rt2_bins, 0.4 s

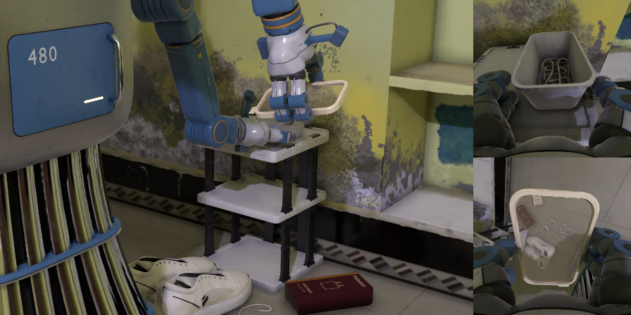R 356 319 585, 11 39 -92, 20 -91 -36, 77, tips 0 -50 116, 15 49 117, -15 49 117. L 12 738 378, 2 97 -23, 100 -2 -1, 94, tips 0 59 116, 15 -57 118, -15 -57 117. Camera 954 -709 844, -55 78 -29, 82 58 1

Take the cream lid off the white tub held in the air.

0 128 128 128 128 128 128 116 128 128 128 128 128 128 128 128 128 130 87 152 129 129 123 46 128 128 128 128 128 128 128 128 128
